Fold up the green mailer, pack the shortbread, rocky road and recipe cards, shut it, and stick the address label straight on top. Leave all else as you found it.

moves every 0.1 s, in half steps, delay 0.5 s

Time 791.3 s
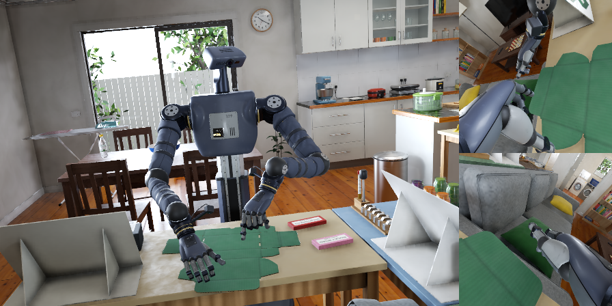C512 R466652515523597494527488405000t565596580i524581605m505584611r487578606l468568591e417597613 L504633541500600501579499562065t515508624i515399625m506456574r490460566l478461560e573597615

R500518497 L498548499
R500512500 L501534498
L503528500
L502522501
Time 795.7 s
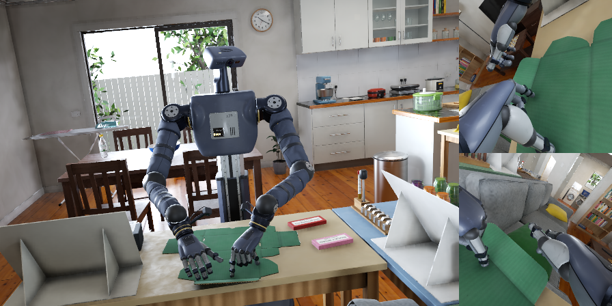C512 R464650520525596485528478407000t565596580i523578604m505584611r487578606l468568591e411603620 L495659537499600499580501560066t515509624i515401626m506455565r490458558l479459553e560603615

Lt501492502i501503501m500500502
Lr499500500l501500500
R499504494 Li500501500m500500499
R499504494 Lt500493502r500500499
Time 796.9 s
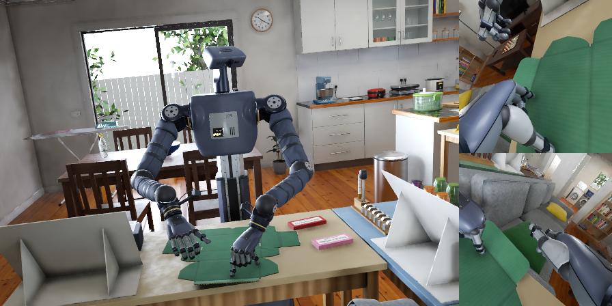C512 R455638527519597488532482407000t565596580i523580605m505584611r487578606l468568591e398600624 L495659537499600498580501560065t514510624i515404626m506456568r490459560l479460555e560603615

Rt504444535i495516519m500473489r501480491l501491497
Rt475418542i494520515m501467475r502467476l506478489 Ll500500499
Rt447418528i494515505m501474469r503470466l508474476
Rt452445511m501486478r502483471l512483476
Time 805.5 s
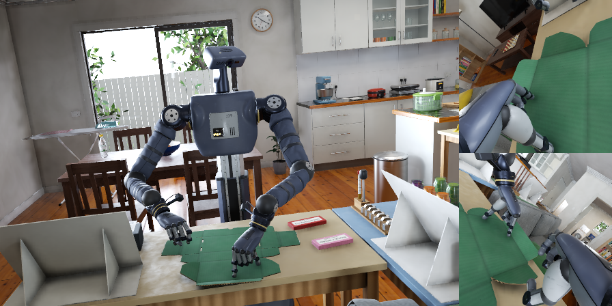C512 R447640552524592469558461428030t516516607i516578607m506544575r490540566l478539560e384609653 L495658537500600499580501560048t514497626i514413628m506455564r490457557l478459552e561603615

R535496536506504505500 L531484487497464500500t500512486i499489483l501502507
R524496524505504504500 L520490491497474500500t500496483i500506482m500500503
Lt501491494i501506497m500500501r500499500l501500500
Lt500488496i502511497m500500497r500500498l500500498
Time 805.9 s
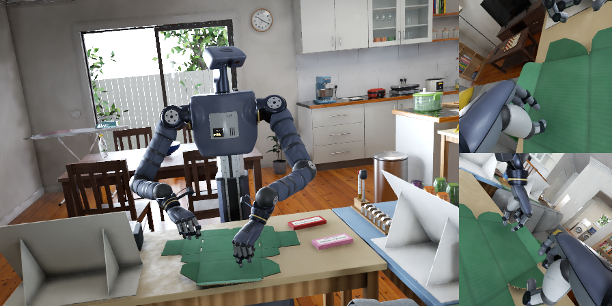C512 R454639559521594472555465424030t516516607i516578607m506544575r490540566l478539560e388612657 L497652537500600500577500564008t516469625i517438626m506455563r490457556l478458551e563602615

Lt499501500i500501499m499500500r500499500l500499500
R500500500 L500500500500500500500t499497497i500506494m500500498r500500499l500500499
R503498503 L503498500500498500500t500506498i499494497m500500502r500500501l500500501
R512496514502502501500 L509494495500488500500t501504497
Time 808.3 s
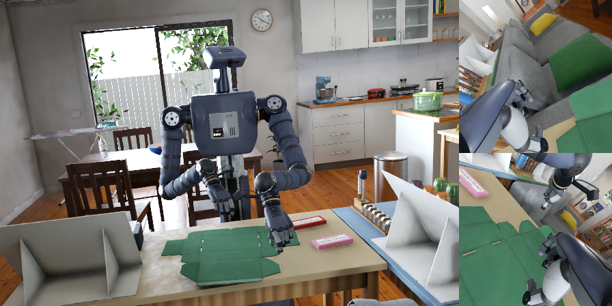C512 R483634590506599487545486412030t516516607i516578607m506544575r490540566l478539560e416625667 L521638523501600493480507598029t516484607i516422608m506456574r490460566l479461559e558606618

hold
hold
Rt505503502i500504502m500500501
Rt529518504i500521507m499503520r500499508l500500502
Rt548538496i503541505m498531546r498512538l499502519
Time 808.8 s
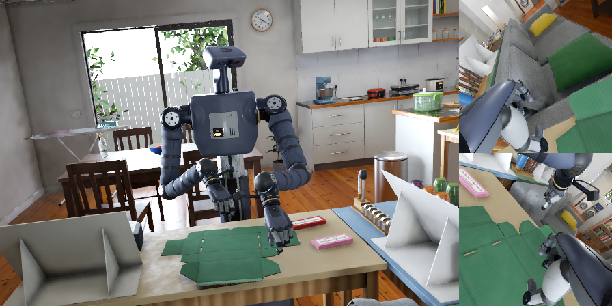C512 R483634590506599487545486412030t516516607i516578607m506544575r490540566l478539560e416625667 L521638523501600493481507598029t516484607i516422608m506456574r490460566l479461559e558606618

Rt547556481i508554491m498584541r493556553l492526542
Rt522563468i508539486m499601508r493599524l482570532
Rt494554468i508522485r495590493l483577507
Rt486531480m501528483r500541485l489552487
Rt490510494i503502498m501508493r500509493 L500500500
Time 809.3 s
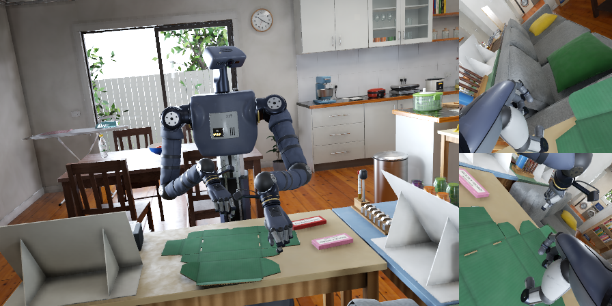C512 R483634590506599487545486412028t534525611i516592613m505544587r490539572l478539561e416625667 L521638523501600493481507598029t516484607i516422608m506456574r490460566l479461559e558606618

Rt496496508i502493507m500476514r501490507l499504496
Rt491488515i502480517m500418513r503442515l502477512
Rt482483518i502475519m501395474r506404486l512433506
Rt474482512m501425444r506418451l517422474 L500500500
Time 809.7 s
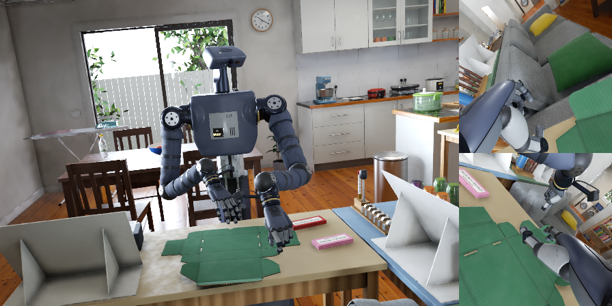C512 R483634590506599487545486412036t572590581i524639601m504643612r483630611l463601601e416625667 L521638523501600493481507598029t516484607i516422608m506456574r490460566l479461559e558606618

Rt482489505i501490505m501472450r503461441l512448452
Rt490497499i500492503r501494466
Rt497497502m500500493
Rt499498502m500501495r500500496l501501496
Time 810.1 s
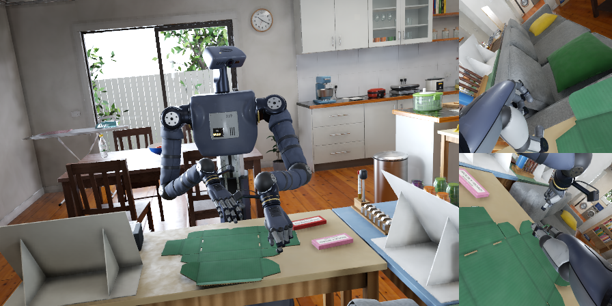C512 R483634590506599487545486412002t556593586i528629611m504591626r485600621l462604599e416625667 L521638523501600493481507598029t516484607i516422608m506456574r490460566l479461559e558606618

Rt500497501 B495500500
B482500500
B467500500
B458500500
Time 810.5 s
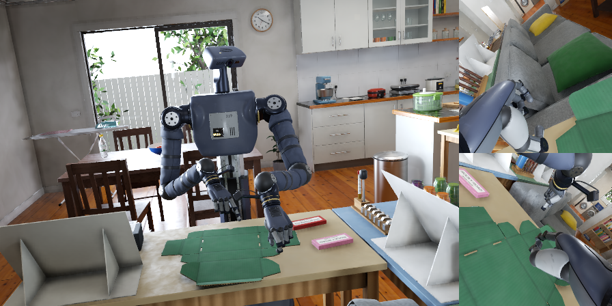C512 R483634590506599487545486412000t533581593i529612620m505540569r490537561l478537557e416625667 L521638523501600493481507598029t516484607i516422608m506456574r490460566l479461559e558606618

B458500500
B466500500
B482500500
hold
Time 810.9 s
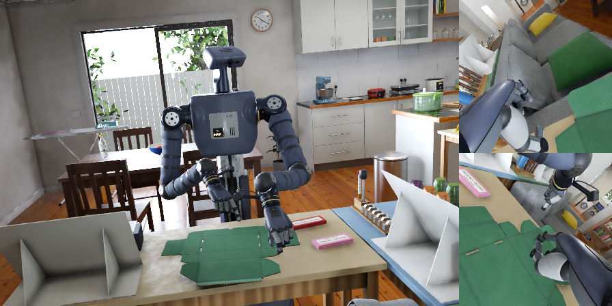C512 R483635594506599488545487412000t533578594i529610621m505541564r490537559l478538555e416625674 L521639527501600494481506598030t516484607i516422608m506456574r490460566l479461559e559606625

hold
hold
hold
R499498507500500500500
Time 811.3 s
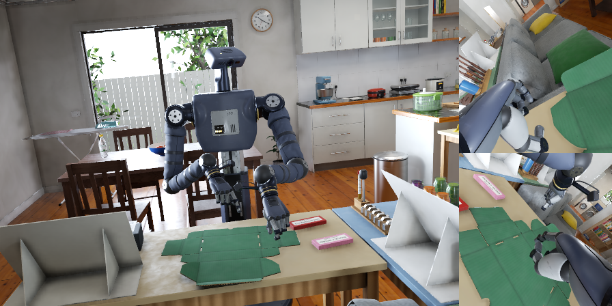C512 R484634612506599487545485412000t533578594i529610621m505541564r490537559l478538555e417625687 L521637545501600493481507598030t516484607i516422608m506456574r490460566l479461559e559606638

hold
hold
R500500497
hold
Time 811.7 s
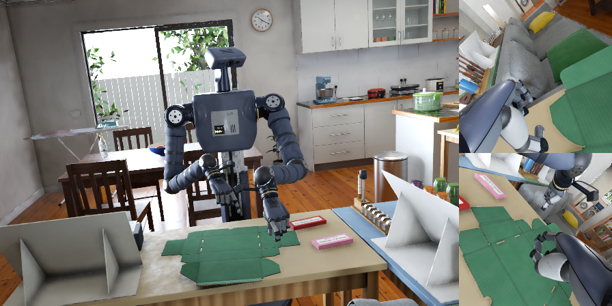C512 R484634612506599487545486412000t533578594i529610621m505541564r490537559l478538555e417625688 L522638544501600493481507598030t516484607i516422608m506456574r490460566l479461559e559606639

Lt501500502
Lt505503507
Lt505503507
Lt504504507
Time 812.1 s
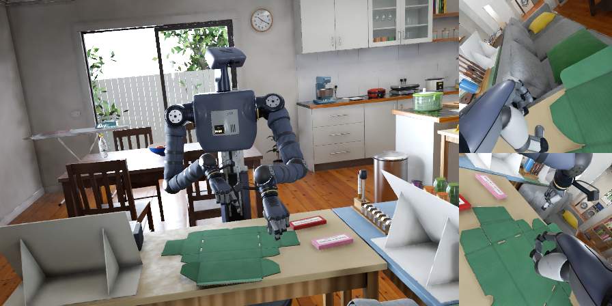C512 R484634612506599488545486412000t533578594i529610621m505541564r490537559l478538555e417625688 L522638544501600493481507598030t516484607i516422608m506456574r490460566l479461559e559606639

Lt504505505
Lt504505505
Lt504505504
Lt503505503
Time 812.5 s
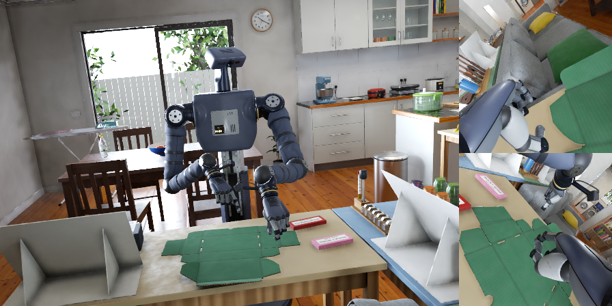C512 R484634612506599488545486412000t533578594i529610621m505541564r490537559l478538555e417625688 L522638545501600493481507598031t519486611i516422608m506456574r490460566l479461559e559606639

Lt503505503
Lt503505503
Lt503505502
Lt503506501
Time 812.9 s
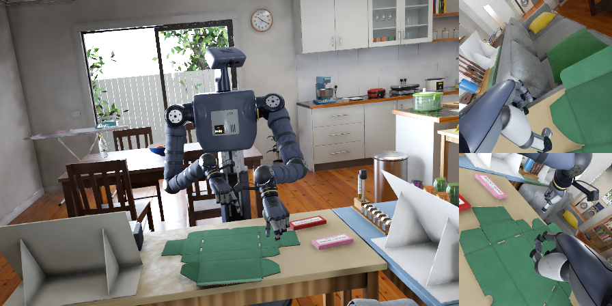C512 R484634612506599488545486412000t533578594i529610621m505541564r490537559l478538555e417625688 L522638545501600493481507598037t524492618i516422608m506456574r490460566l479461559e559606639

Lt503507501
R500502500 Lt503507500
R507532501 L498520480500498500500t503506500
R514572501 L496550453500494500500t503506499
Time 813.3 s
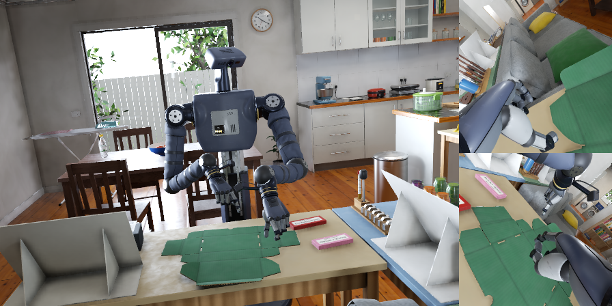C512 R484634612506599488545486412000t533578594i529610621m505541564r490537559l478538555e417625688 L522638545501600493481507598044t528498622i516422608m506456574r490460566l479461559e559606639

R516592500 L494564447494492498500t504506499
R514590498 L494562457487494497500t507505498
R510572500 L497556475478496495500t509503498
R507552503 L500548490471498492500t513501497
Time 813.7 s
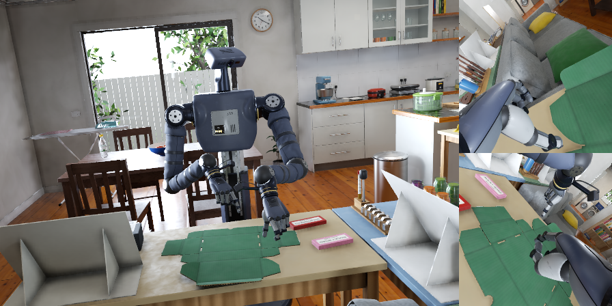C512 R485637612506599488545486412000t533578594i529610621m505541564r490537559l478538555e417625690 L521640543501600493480507598053t532507623i516422608m506456574r490460566l479461559e558606638

R503538503 L500534500477500494500t514500496
R500532500 Lt514499496
R498530499 Lt513497497
R498528499 Lt508496498
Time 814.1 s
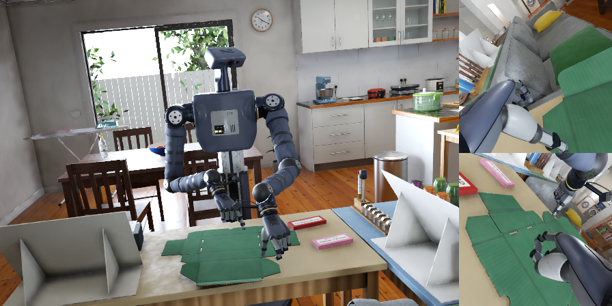C512 R487656612506599488545487412000t533578594i529610621m505541564r490537559l478538555e417626695 L520653533504599485476515596060t540514621i516422608m506456574r490460566l479461559e551605636

R497526500 Lt508496498
R497524500i500498501 Lt506496498
Ri500498502 Lt503499499
Lt507501496
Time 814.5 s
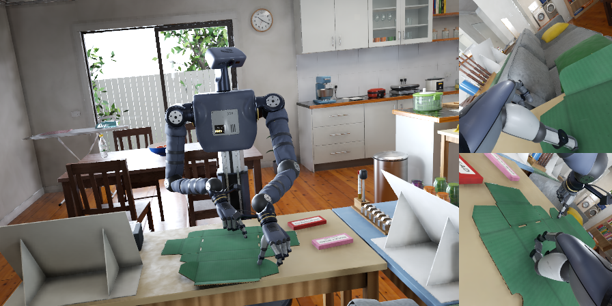C512 R488662612507599487545485412000t533578594i529610621m505541564r490537559l478538555e417626696 L521656533506597475477525594060t554515617i516422608m506456574r490460566l479461559e550607639

Ri499495503 Lt509501495
R498516499i499491504 Lt509501495
Ri499489505 Lt509499494
Ri499488505 L501502496t510498494
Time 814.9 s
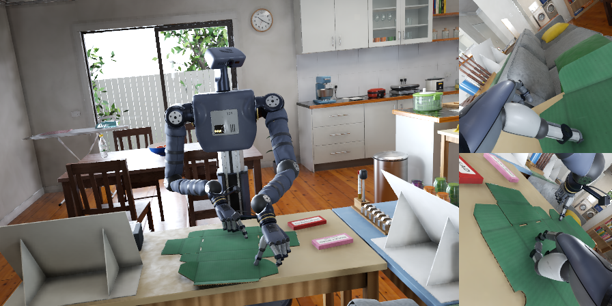C512 R488663612509598484545482413000t533578594i529615619m505541564r490537559l478538555e417626698 L520657533506597475476526594056t565510614i516422608m506456574r490460566l479461559e550607639

Ri499487505 Lt511497493
Ri498486505 L501502496t510497493
Ri498486505 Lt510497492
Ri498486505 Lt509497492
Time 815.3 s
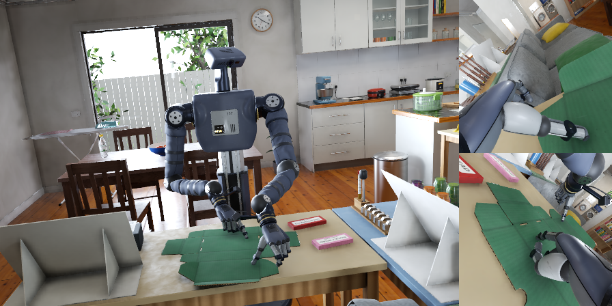C512 R488664612509598484545482413000t533578594i530617619m505541564r490537559l478538555e417626698 L520657533506597475476526594057t575511608i516422608m506456574r490460566l479461559e550607639

Ri498486505 Lt507498494
Ri498485505 Lt507498493
Ri498484505 Lt508497492
Ri498483505 Lt509496491
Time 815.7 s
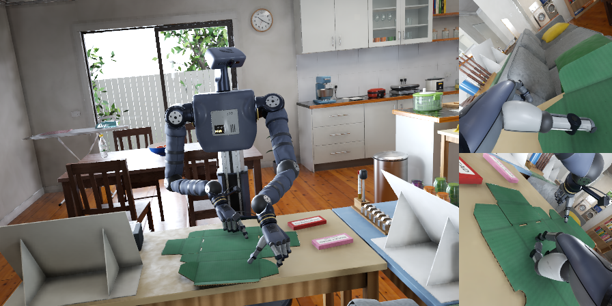C512 R488663612509598484545481413000t533578594i529615619m505541564r490537559l478538555e417626698 L521657532506597475476526594053t587508600i516422608m506456574r490460566l479461559e550607639

Ri498483505 Lt508495490
Ri498483505 Lt508495489
Ri498483505 Lt508495489
Ri498482506 Lt504497494
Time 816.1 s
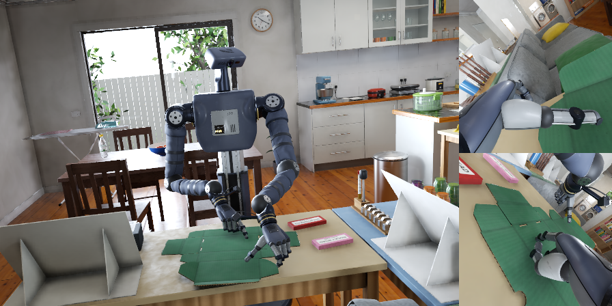C512 R489663612509598484545481413000t533578594i529614620m505541564r490537559l478538555e417626698 L521657532506597475476526594050t599504589i516422608m506456574r490460566l479461559e550607639

Lt504497494
Ri498481506 Lt505496491
Ri498480506
Lt505495489
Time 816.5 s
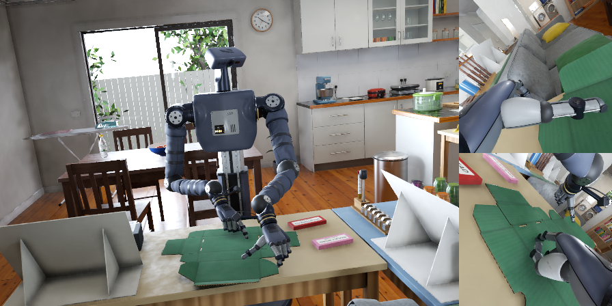C512 R489663611509598484545481413000t533578594i529613620m505541564r490537559l478538555e417626698 L521657532506597475476526594044t610498576i516422608m506456574r490460566l479461559e550607639

Lt505494488
Ri498480505 L498508499t504495489
L491526498t503495490
Ri498479505 L486542499t503494489
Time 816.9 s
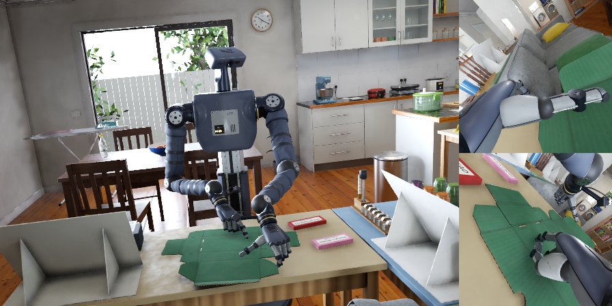C512 R489663611509598484545481413000t533578594i529612620m505541564r490537559l478538555e417626698 L521657532506597475476526594040t615494567i516422608m506456574r490460566l479461559e550607639

L488538498t503495489
Ri498479505 L496526499t502496492
Ri497479505 L497512503
L497504507
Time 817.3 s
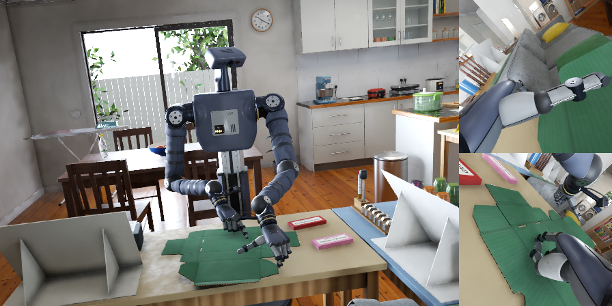C512 R489663611509598484545481413000t533578594i529612621m505541564r490537559l478538555e417626698 L520658532506597475476526594033t620487554i516422608m506456574r490460566l479461559e550607639

Ri497479505 L497504510
Ri497478505 L498502509504500501500
L499498504517500504500
L500494500529500505500
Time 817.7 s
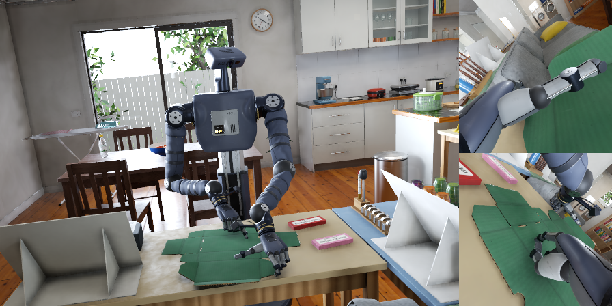C512 R489663611510598483545481413000t533578594i529611621m505541564r490537559l478538555e417626698 L518665532506597475476526594027t623482542i516422608m506456574r490460566l479461559e546607638

L500492500533502506500i500501500
L501490498534502509500
Ri497478505 L500490497534502509500
L500490497534502509500
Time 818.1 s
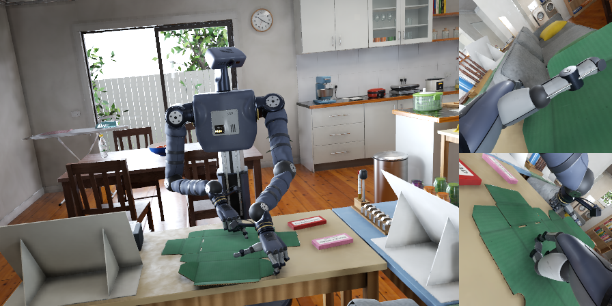C512 R489663611510598483545481413000t533578594i529611621m505541564r490537559l478538555e417626697 L518664535505598480476521595027t623481541i516421608m506456574r490460566l479461559e546607638

L501488496534502509500
L500486497531502507500
Ri498477506 L496476505522500505500
L496466512513500503500
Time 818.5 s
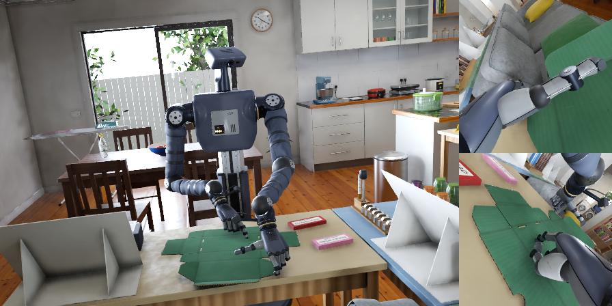C512 R489663611510598483545481413000t533578594i529610621m505541564r490537559l478538555e417626697 L518662536499600505477495597027t623481541i516421608m506456574r490460566l479461559e543600631

L499462517507500501500
L500458523504500501500
Ri497480504 L499452533507500501500e537526517
L500444538507500501500e539524518
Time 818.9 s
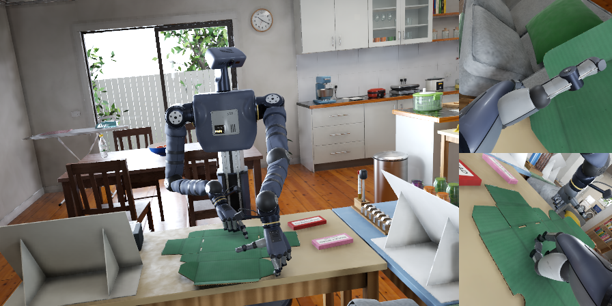C512 R489663611510598483545481413000t533578594i529610621m505541564r490537559l478538555e417626698 L517659536494596527479473594028t623481541i515418608m506456574r490460566l479461559e538588622

L502446545507500501500
Ri497481504 L505458535504502501500
Ri497482504 L508488486490508500500
Ri497482504 L515516440479514501500
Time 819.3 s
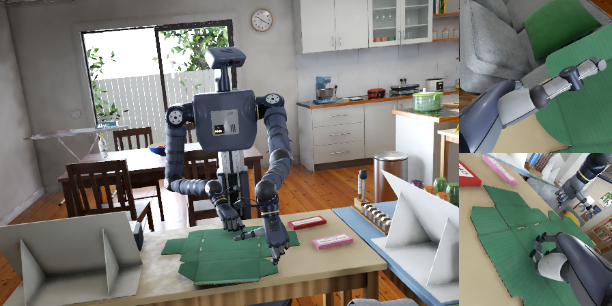C512 R489662611510598483545480413000t533578594i529608622m505541564r490537559l478538555e417626698 L517650541493595531479469593027t623481541i516421608m506456574r490460566l479461559e542591624

Ri497482504 L518526427475520506500
Ri497483504 L512522438476522511500
L494510472483522515500
L478502498490518515500
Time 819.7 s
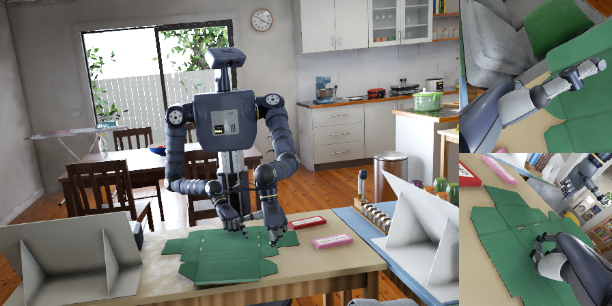C512 R489662611510598483545480413000t533578594i529608622m505541564r490537559l478538555e417626698 L518640548493594532481467592027t623481541i516422608m506456574r490460566l479461559e549596628

Ri498484503 L485500503
L496502499
Ri498484504
hold
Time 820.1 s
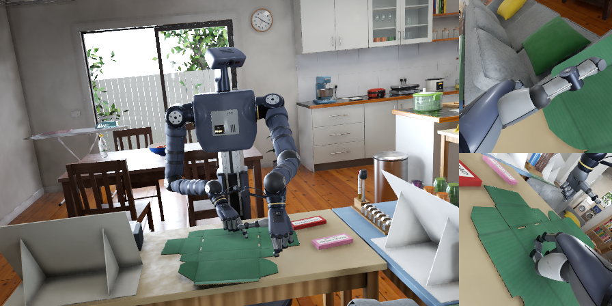C512 R489662611510598483545480413000t533578594i528608622m505541564r490537559l478538555e417626698 L519644535490598517499483598027t623481541i516422608m506456574r490460566l479461559e550594626

hold
hold
Ri497484504
L498504499
